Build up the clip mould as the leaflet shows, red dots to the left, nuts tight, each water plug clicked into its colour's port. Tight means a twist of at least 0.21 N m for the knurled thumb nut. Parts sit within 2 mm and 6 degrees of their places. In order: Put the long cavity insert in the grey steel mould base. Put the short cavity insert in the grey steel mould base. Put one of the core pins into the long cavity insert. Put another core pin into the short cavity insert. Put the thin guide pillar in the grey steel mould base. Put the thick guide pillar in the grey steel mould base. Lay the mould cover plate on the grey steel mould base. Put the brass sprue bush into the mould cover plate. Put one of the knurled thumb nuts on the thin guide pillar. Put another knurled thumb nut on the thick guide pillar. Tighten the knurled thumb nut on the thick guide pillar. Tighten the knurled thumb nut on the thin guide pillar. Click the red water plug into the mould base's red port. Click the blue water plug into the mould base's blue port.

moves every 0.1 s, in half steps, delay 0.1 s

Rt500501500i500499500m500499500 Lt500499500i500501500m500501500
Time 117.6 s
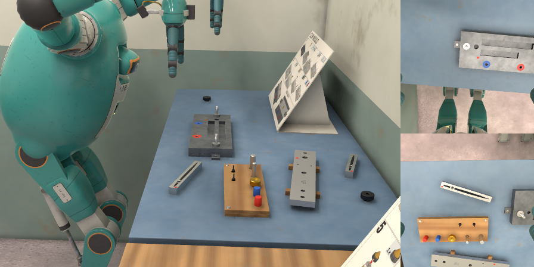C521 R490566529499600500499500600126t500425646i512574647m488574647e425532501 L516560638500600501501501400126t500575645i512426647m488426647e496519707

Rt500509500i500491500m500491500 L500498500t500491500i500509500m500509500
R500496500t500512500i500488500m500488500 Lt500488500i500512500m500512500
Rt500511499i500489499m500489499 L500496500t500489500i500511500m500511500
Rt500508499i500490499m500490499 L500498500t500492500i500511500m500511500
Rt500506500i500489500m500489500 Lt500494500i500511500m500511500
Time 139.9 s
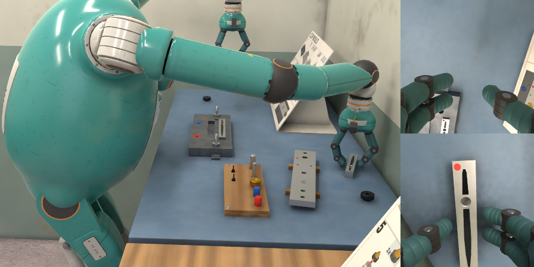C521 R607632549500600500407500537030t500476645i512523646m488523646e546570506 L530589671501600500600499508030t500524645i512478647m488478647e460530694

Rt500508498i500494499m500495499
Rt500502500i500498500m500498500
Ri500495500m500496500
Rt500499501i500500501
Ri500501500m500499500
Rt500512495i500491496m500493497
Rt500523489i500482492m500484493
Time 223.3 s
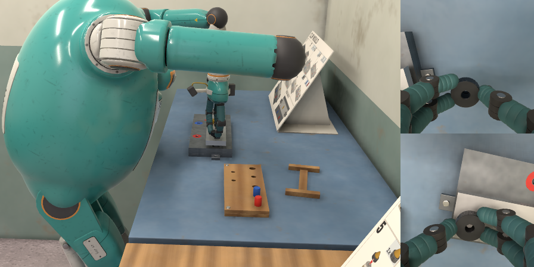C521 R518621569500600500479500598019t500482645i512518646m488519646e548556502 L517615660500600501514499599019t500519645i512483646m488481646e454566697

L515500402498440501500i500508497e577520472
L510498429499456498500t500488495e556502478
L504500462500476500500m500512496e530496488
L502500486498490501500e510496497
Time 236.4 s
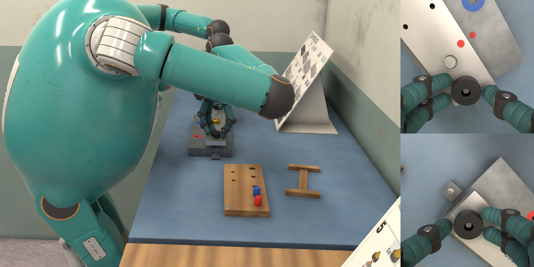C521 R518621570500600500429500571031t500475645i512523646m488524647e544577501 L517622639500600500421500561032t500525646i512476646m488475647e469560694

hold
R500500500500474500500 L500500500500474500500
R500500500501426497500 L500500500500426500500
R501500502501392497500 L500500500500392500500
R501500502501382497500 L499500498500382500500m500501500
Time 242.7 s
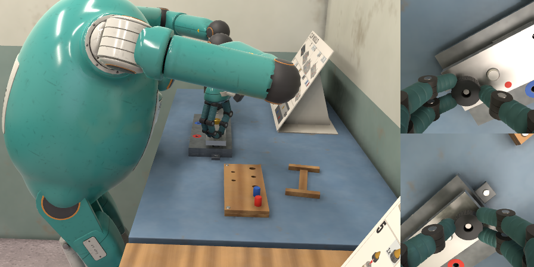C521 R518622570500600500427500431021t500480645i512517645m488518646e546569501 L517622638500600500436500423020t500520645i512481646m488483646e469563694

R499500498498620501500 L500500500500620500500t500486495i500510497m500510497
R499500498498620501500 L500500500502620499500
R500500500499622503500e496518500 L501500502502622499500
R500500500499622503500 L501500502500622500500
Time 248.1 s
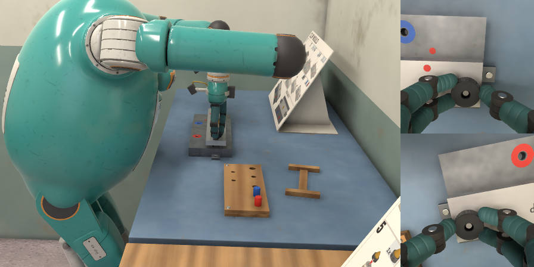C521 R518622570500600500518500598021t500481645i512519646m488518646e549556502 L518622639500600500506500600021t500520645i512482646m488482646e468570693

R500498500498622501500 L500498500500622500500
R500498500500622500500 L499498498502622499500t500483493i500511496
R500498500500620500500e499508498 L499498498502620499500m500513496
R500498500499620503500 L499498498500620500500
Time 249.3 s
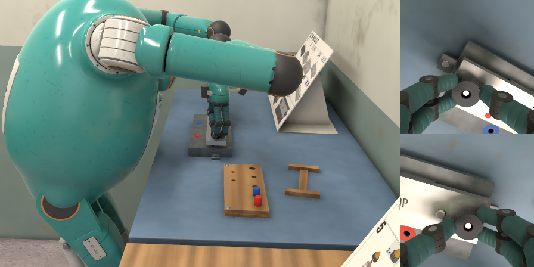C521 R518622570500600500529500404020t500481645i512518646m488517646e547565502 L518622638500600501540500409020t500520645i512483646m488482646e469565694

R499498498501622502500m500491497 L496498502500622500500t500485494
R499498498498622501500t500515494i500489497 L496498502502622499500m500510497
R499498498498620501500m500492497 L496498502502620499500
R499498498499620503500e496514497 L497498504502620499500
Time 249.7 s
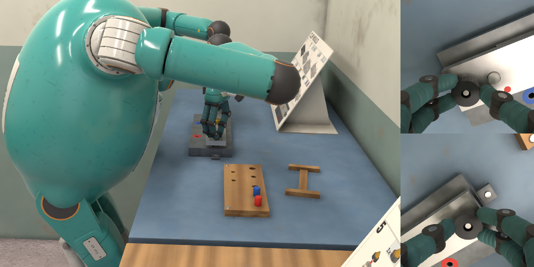C521 R518622570500600500435500424020t500480645i512518646m488517646e546570502 L518622638500600500445500417021t500520645i512482646m488482646e469563694

R499498498499622503500t500514494i500490496 L499498503501620502500
R499498498499622503500t500514495m500493498 L499498503501622502500
R499498498498620501500 L499498503502622499500t500486495i500509497
R499498498498620501500i500490497 L499498503501620497500m500510497e498484501
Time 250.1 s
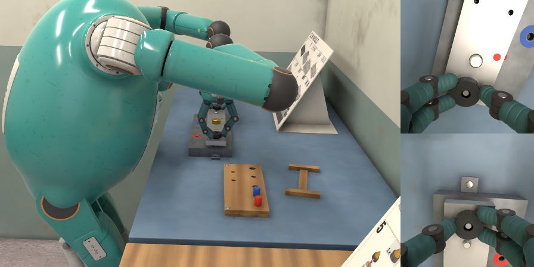C521 R518622570500600500400500492020t500481645i512518646m488517646e545574501 L517622638499600500402499479021t500520645i512482646m488482647e469562694

R499498498501614502500t500510496i500492497m500494498 L501498502500612500500t500490497i500507498m500507498
R500496500501572502500t500503499i500497499m500498499 L501496502500572500500t500497499i500502499m500503499
R498496501500518500500t500499500i500501500m500501500 L501496502500520500500t500501500i500499500m500499500
R498496501499456498500t500498500i500501500m500502500 L501496502500458500500t500502500i500498500m500498500
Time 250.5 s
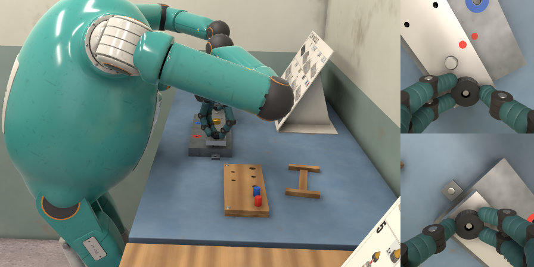C521 R518622570500600500428500570021t500481645i512519647m488519646e544578501 L517622638500600500420500560022t500520645i512482647m488482647e469560694

R500496500501410497500t500497500i500503500m500503500 L500496500500412500500t500503500i500497500m500497500
R500498500500388500500t500497500i500503500m500504500 L499498498500390500500t500503500i500497500m500496500
R500500500500384500500 L499500498498386501500i500496500
R501500502501384497500i500502500 L499500498498386501500m500497500
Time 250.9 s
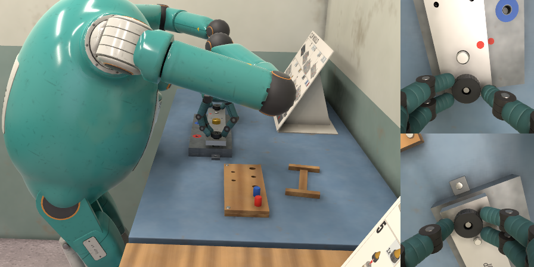C521 R518621570500600500403500524028t500477645i512522647m488522647e545575501 L517621639500600500401500513028t500524645i512479647m488478647e469560694

R501500502501384497500t500499500m500501500 L499500498500388500500
R500500500502384499500t500499500i500501500m500501500 L499500498500388500500t500501500e502502499
R500500500502384499500t500499500i500501500 L500500500500386500500
R498498501501384497500m500501500 L503500501500386500500
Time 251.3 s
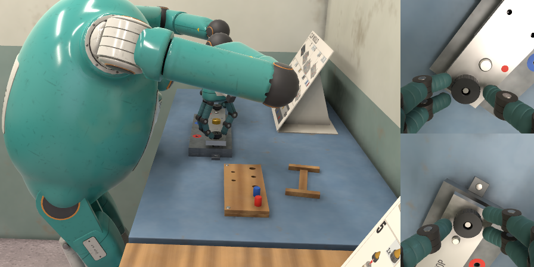C521 R518621570500600500418500443031t500475645i512524647m488523647e546570501 L517622638500600500424500435032t500525645i512476647m488476647e469562694

R498498501501384497500 L502500499498386501500
R498500501501384497500 L500500500498386501500
R500500500501384497500 L500500500500388500500
R500500500500384500500 L502500499500388500500
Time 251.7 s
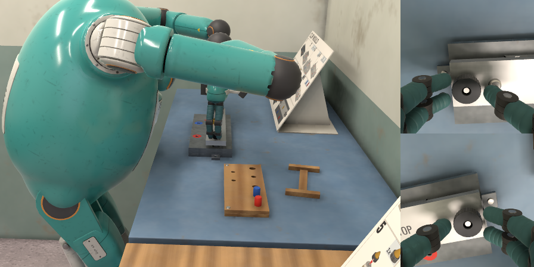C521 R518621570500600500479500402032t500475645i512524647m488524647e547567502 L518622638500600500487500401033t500526646i512476647m488475647e469564694

R499500498500384500500 L502500499500386500500
R499500498501384497500 L501500502500386500500e500502500
R500500500501384497500 L501500502500386500500
R500500500502384499500 L500500500500386500500
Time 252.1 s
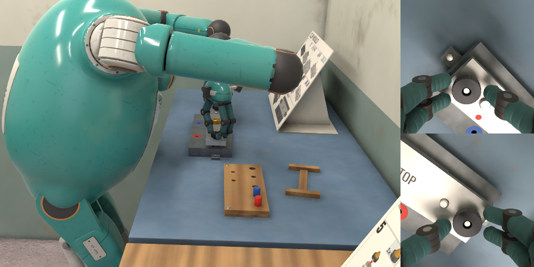C521 R518621570500600500568500427033t500475645i512524647m488524647e548563502 L518622638500600500572500431033t500526646i512476647m488475647e469565694

R500500500502384499500 L500500500498386501500
R499500498502384499500 L501498502498388501500
R499500498501384497500 L499500503500388500500
R499500498501384497500 L498500501500386500500
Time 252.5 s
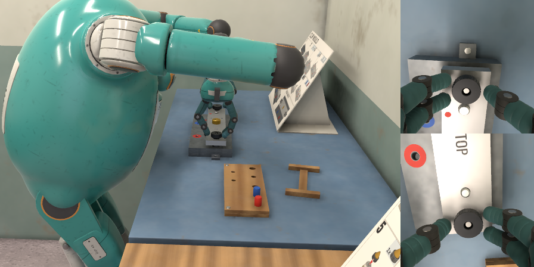C521 R518621570500600500600500493033t500475645i512524647m488524647e548560502 L518622638500600500600500497033t500526646i512476647m488475647e468567694

R502498499501384497500 L500500500500386500500e499504498
R502498499499382498500 L500500500500386500500
R502500499499390498500 L500500500500394500500
R500502500500432500500 L498502501498432501500
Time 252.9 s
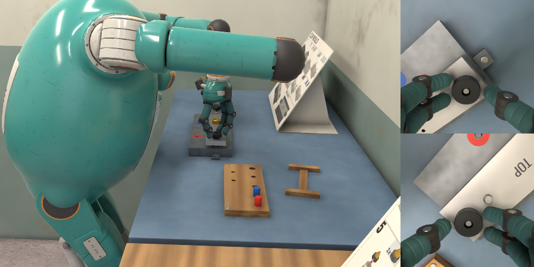C521 R518621570501600500571499571033t500475645i512524647m488524647e548557502 L518621639500600500569500572033t500526646i512476647m488475647e468568693

R501500502500476500500
R500500500500496500500
hold
hold
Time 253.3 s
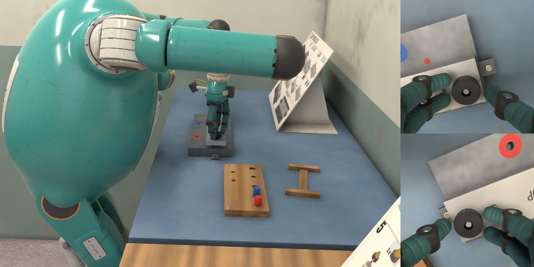C521 R518621570500600500536500593033t500475645i512524647m488524647e548556502 L518622639500600500536500593033t500526646i512476647m488475647e467569693

hold
Rt500505500i500494500m500495500 L500502500t500495500i500505500m500506500
R500502500
Rt500505500i500494500m500495500 L498502501t500495500i500505500m500506500
R500502500500508500500t500505500i500495500m500495500 L498502501500508500500t500495500i500505500m500502500
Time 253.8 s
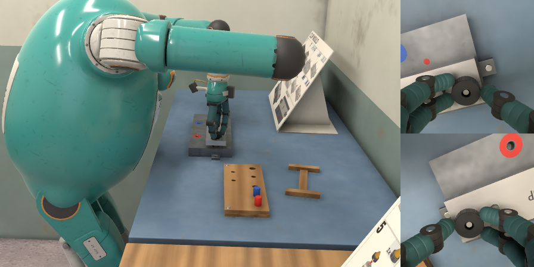C521 R518621570500600500536500593024t500479645i512520647m488521647e548557502 L518622639500600500536500593025t500522646i512480647m488479647e467569693

R500500500501546502500t500505498i500495498m500496498 L500502500500546500500t500495498i500503499m500505498
R498500501501586502500t500515493i500488495m500488495 L500502500502586499500t500487494i500509496m500512495
R500500500498606501500t500523488i500482492m500481492e501508502 L502500499502606499500t500483493i500512495m500515494
R500500500498610501500t500521490i500484493m500484494 L502498499500612500500t500485494i500510496m500514495
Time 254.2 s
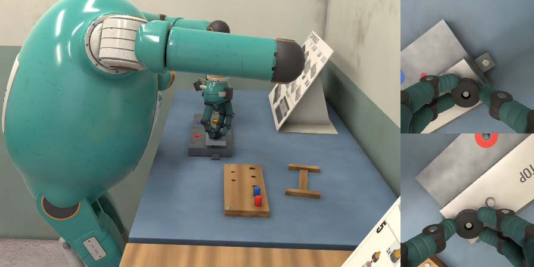C521 R518622570500600500571500570019t500482645i512517646m488519646e548558502 L518622639500600500571500570020t500519645i512484646m488481646e467569693

R500498500498612501500t500522490i500483493m500483494 L501498497500612500500t500484494i500510497m500515495
R500498500499612503500i500482493 L501498497500612500500t500483493
R500498500501612502500m500483494 L501498497502614499500
R500498500500610500500 L501498497502612499500t500480492i500512496m500517494
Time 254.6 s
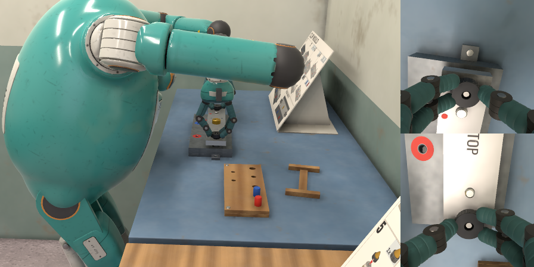C521 R518622570500600500600500496018t500482645i512517646m488518646e548561502 L518622639500600500600500496019t500519645i512484646m488481646e468567694

R500498500498610501500e498508501 L498498496500612500500t500479491i500513495m500518493
R500498500499612503500 L498498496500612500500t500478490i500514494m500519493
R499498498499612503500i500484494m500484494 L496498497500612500500t500479490i500513494m500518493
R499498498499612503500 L496498497500612500500t500479491i500512495
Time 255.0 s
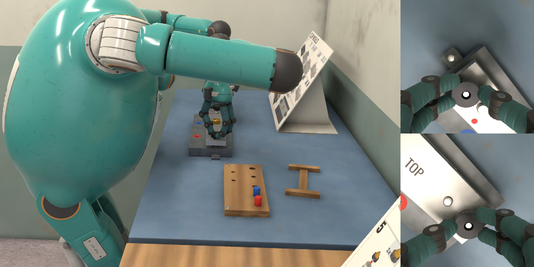C521 R518622570500600500565500424018t500482645i512517646m488517646e547563502 L518622639500600500565500424019t500519645i512485646m488482646e469565694

R500498500499612503500 L496498497500614500500t500480491
R500498500498612501500t500521490m500485494e500510500 L495498498502614499500
R499498498498610501500 L496498500502612499500
R499498498501610502500 L496498500501612502500
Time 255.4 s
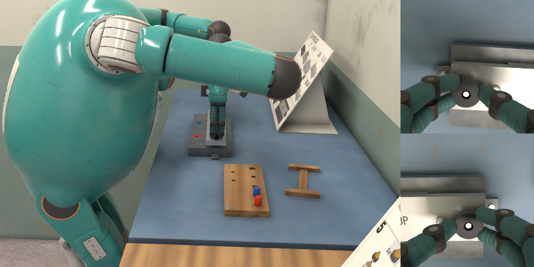C521 R518622570500600500489500401018t500482645i512517646m488517646e547567502 L518622638500600500487500401019t500519645i512485646m488482646e469564694

R499498498501612502500 L496498500501612502500
R500498500499612503500 L496498502500612500500e499484503
R498498501498612501500 L495498503500612500500
R498498501498612501500 L497498504502612499500
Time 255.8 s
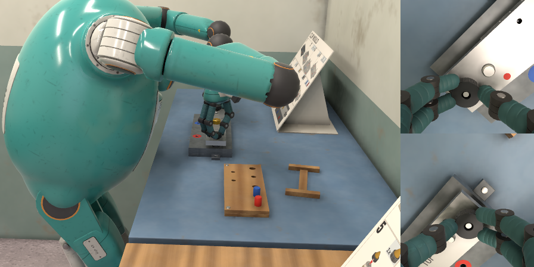C521 R518622570500600500427500432018t500482645i512516646m488517646e546571502 L518622638500600500425500434019t500519645i512484646m488482646e469562694

R498498501501612502500 L497498504502614499500
R498498501501606502500t500521491i500486495e495512498 L497498508502608499500
R497498504501568502500 L499498507500568500500t500479491i500509497
Ri500491496m500481493 L501498502500526500500i500512496m500516494
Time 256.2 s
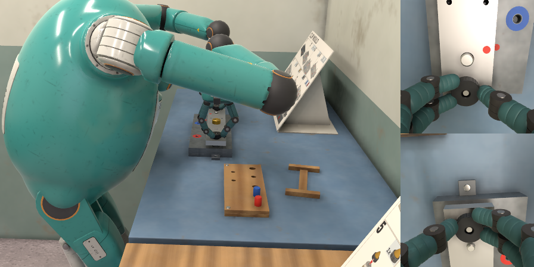C521 R518622569500600499401500511016t500483644i512512645m488520646e545575501 L517622638500600501401500514018t500518645i512484646m488483646e469561694

R499496512503506501500t500519491i500493497 Lt500480491i500514495
Rt500519492i500494498m500482494
Rt500518492i500495498
Lt500481492m500515494
Rt500517493i500496498m500483494 L500498500500506500500
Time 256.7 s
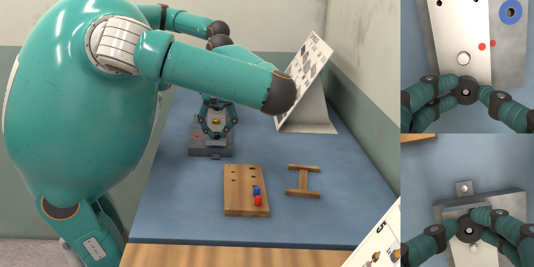C521 R518622569500600499401500516016t500483644i512512645m488520646e545575501 L517622638500600501402500518018t500518645i512483646m488483646e469560694

Rt500516493 L500498500500526500500
L500498500500544500500
L500498500500534500500
Lm500513495
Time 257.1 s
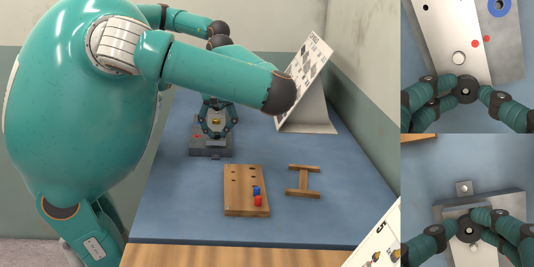C521 R518622569500600499401500516016t500482644i512512645m488520646e545575501 L517622639500600501407499536019t500519645i512482646m488484646e469560694

hold
hold
Rt500508497i500498499m500491497 Lt500490497i500508498m500507498
Rt500501500i500501500m500499500 Lt500501500i500501500m500501500
Rt500499500i500502500m500501500 Lt500501500i500499500m500499500
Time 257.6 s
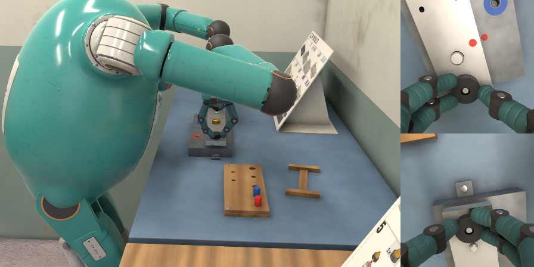C521 R518622569500600499401500516017t500482644i512512645m488520646e545575501 L517622639500600501407499538019t500519645i512482646m488483646e469560694

Rt500498500i500503500m500503500 Lt500502500i500497500m500497500
Rt500497500i500504500m500504500 Lt500502499i500496499m500497499
R501496511t500495500i500511500m500505500 Lt500504499i500495500m500494499
Rt500494500i500512500m500502500 Lt500504500m500494499
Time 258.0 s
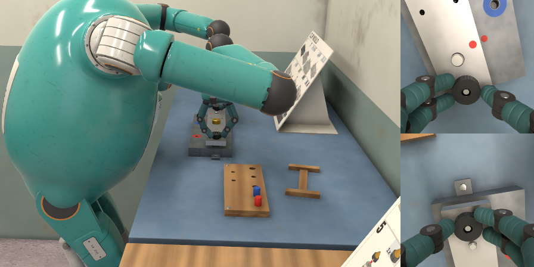C521 R518622570500600500401500516025t500478645i512516646m488524646e545575501 L517622638500600501408499539027t500523645i512479646m488479647e469560694

Rt500495500i500511500 Lm500496500
Rt500498500i500504501
Ri500500501
L500498500
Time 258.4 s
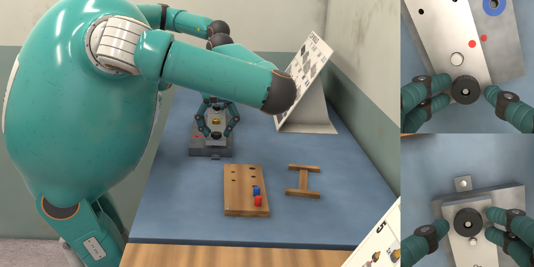C521 R518621570500600501401500516036t500473645i512526646m488525646e545575501 L517622639500600501408499539034t500526645i512476646m488475646e469560694

R500498500
Ri500499500 L500498500
R500498500 L500498500
hold
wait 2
